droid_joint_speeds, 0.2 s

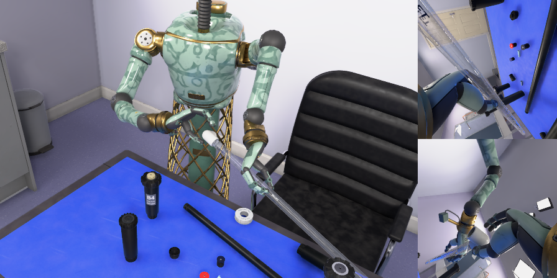R joints 38 17 134 90 141 27 61, 441 91 265, 52 82 -25, -24 42 88, 46, tips 13 10 105, 18 68 106, 3 69 105. L joints 128 12 6 95 19 36 -92, 567 271 207, 50 68 -54, -82 58 -2, 13, tips 12 -25 104, 16 -53 105, 3 -50 105. Torso joints 664. Camera 1330 227 848, -82 -12 -56, -18 98 6

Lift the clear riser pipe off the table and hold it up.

[0.10, 0.26, -0.04, 0.18, -0.07, 0.12, 0.03, 0.41, 0.000, 0.000, 0.000, 0.000, 0.000, 0.000, 0.005, 0.003, 0.003, 0.00, 0.01, 0.00, -0.02, 0.01, -0.04, 0.00, 0.99, 0.000, 0.000, 0.000, 0.000, 0.000, 0.000, 0.000, 0.000, 0.000, 0.000]
